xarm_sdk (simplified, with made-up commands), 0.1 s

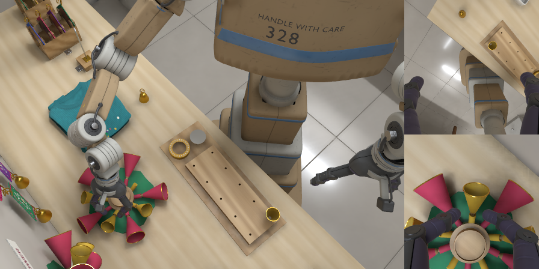R 424 -459 83, 36 -4 -93, -6 -100 1, 28, tips 0 -23 146, 0 22 146. L 399 91 426, 0 0 -100, 0 -100 0, 126, tips 0 75 146, 0 -74 147. Base. Camera 658 -201 1130, -43 -2 -90, -9 100 2
right.set_servo_cartesian([424.2, -459.2, 83.5, 179.1, -21.4, -3.2])
right.set_gripper_position(191)
right.move_thumb(0.0, -22.7, 145.9)
right.move_index(0.0, 22.3, 146.3)
left.set_servo_cartesian([399.3, 91.0, 425.9, -179.9, 0.1, 0.0])
left.set_gripper_position(850)
left.move_thumb(0.0, 74.5, 146.0)
left.move_index(0.0, -74.0, 146.6)
base.move(0.0, 0.0, 0.0)

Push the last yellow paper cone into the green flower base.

right.set_servo_cartesian([424.6, -427.0, 102.1, 180.3, -21.1, 6.8])
right.set_gripper_position(193)
right.move_thumb(0.0, -22.8, 145.9)
right.move_index(0.0, 23.2, 146.4)
left.set_servo_cartesian([399.4, 91.1, 425.9, -180.0, 0.0, 0.0])
